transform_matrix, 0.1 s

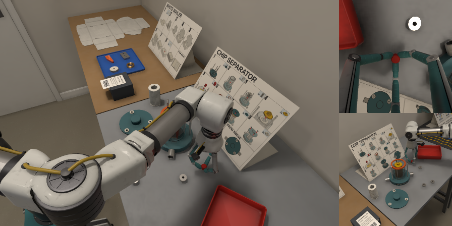R 684 -360 30, 0 0 -100, 4 100 0, 12, tips 0 -12 198, 11 6 199, -11 7 198. Base. Camera 421 -658 705, 28 64 -72, 91 -41 -1
matrix: -0.999 0.038 -0.004 0.684 0.038 0.999 -0.002 -0.360 0.004 -0.002 -1.000 0.030; gripper: 0.012; thumb: 0.000 -0.012 0.198; index: 0.011 0.006 0.199; middle: -0.011 0.007 0.198
base: 0.000 0.000 0.000

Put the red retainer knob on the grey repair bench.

matrix: -0.999 0.038 -0.001 0.684 0.038 0.999 -0.004 -0.360 0.000 -0.004 -1.000 0.013; gripper: 0.000; thumb: 0.000 0.000 0.194; index: -0.009 -0.004 0.190; middle: 0.007 -0.003 0.190
